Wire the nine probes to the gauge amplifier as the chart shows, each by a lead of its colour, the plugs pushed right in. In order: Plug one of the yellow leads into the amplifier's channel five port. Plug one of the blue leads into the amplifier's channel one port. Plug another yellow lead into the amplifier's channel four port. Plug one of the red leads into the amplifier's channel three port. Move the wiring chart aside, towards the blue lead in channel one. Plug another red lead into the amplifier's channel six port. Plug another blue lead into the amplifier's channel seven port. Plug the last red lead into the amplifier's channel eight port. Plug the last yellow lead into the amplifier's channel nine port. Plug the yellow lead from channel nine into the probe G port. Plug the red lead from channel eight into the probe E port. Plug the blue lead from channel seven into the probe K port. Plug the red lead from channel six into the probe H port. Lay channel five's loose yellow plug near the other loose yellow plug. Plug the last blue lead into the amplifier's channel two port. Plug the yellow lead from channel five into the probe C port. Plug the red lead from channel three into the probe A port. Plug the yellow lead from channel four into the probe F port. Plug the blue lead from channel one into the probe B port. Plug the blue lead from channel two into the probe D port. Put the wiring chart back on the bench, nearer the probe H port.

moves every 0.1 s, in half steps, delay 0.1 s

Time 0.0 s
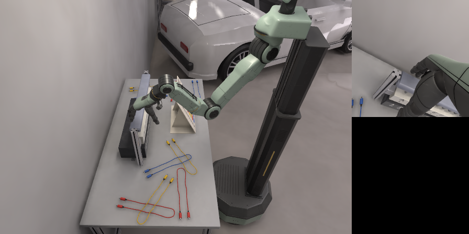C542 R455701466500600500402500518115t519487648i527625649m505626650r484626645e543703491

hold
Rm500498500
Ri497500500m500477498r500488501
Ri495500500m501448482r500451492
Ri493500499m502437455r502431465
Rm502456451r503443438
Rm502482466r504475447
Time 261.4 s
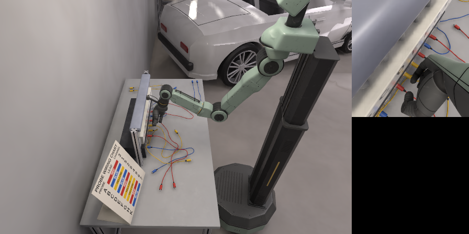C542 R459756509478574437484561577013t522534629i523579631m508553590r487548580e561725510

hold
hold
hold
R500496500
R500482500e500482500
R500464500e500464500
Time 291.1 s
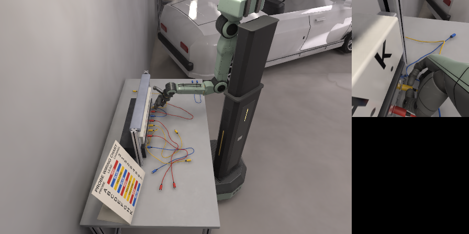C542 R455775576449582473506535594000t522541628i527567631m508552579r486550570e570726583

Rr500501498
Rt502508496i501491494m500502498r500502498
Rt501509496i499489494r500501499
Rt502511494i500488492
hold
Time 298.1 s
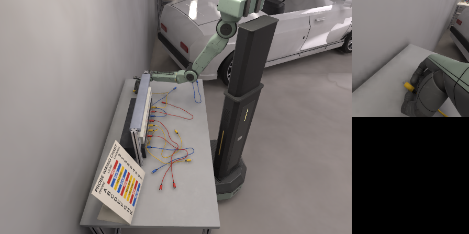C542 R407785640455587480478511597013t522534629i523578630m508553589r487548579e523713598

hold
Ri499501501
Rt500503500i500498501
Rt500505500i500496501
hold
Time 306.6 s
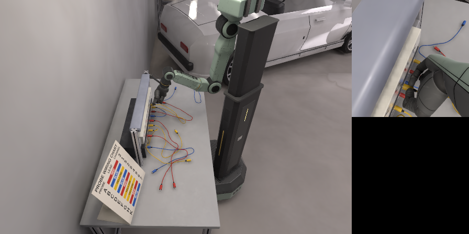C542 R456748552462570440496564577000t523542629i526568631m508554576r486552567e559725580

Rt503519490i503481487
R500498497t503517492i504483489
R500496497t503512494i503487491m500500499r500501499
R497496497t502508497i502490494
R491496497t501510495i502488492
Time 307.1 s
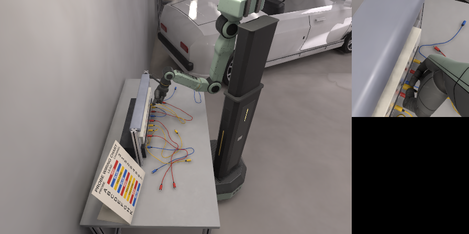C542 R456748552462570440497564577000t523542629i525568631m508554576r486552567e559725580

R489496498t501512494i502486491
R487498496t502514493i503484490m500500501r500499501
R487498496t503516492i504483489
R484496496t504517491i504481487
R484496496t504518490i503480486
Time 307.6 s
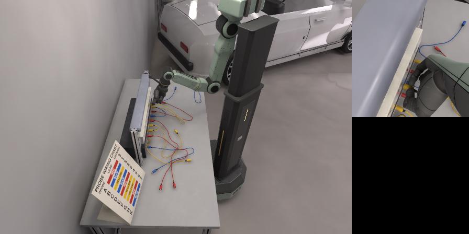C542 R455748552462571440497564577000t522542629i526568631m508554576r486552567e557725580

R484496496
R486496498i504480487
R490498496
R498498496
R506498497
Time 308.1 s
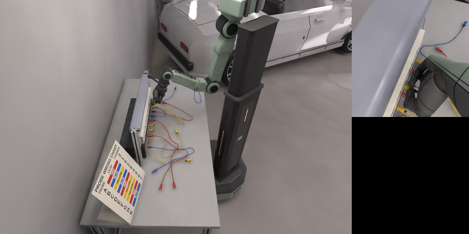C542 R454748552462570440497564577000t521543629i525568631m508554576r486551567e556725580

hold
hold
Rt503517491i503481487
Rt501509496i501490494
R504496496t500499500i500499500
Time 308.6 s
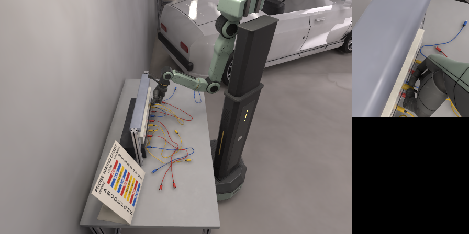C542 R454748552462570440497564577000t522542629i525568632m508554576r486551567e557725580

Ri500501500
R506496497
R513492498t500498500i500501499
R521484501t500498500i500501499
R531474507t500495500i500504499m500500501r500499501
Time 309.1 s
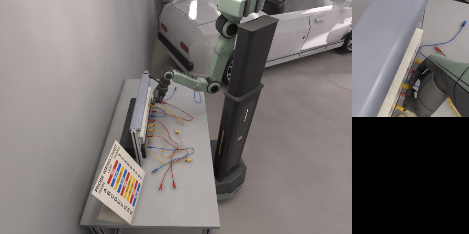C542 R456747551462570440496564577002t522541629i525571632m508554576r486551567e558725580

R536468520506502500500t500499500i500501498m500499504r500498504
R530472544511508500500t500497499i499504499m500498508r500499506
R521480569517512499500t500495500i499505500m500498509r500499507
R516494586523516499500t500496500m500500507r500499507
R516508591527522498500i499502500m500500505r500499505
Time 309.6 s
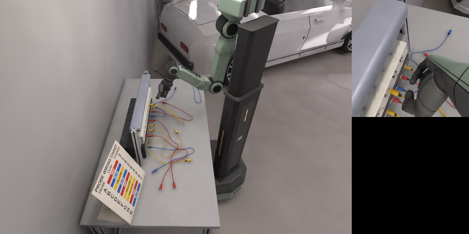C542 R463740561459574448500558582009t522536629i524576631m508552584r486550574e562726581

R526528587532526498500r500499503
R537546578538530497500m500500502r500500502
R542558569540532499500
R543566562540530499500
R541576552540530499500
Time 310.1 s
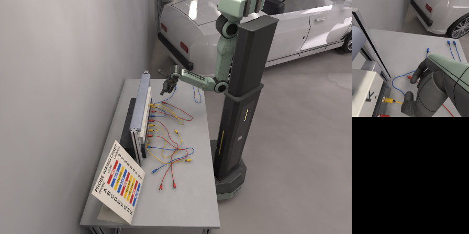C542 R471749585452586484523531592012t522534629i523578631m508552589r486549579e572726584

R535582544537530499500
R524580533531524499500
R514572524524516501500
R502552516513508501500
R495532509
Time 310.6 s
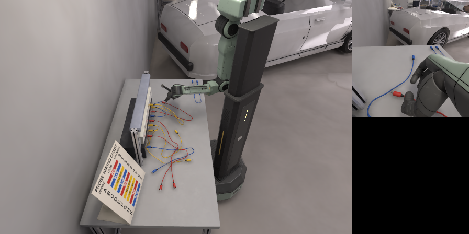C542 R479770598452585522544502590012t522534629i523578631m508552589r486549580e577726586

R496514504
hold
hold
R492508503501496499500
R482518508501492499500
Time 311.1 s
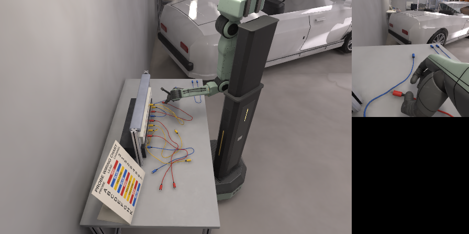C542 R478774599453585524545501589012t522534629i523578631m508552589r486549580e576726585

R471534514500490500500
R467546515499488501500
R476542511
R490530505
R497516500
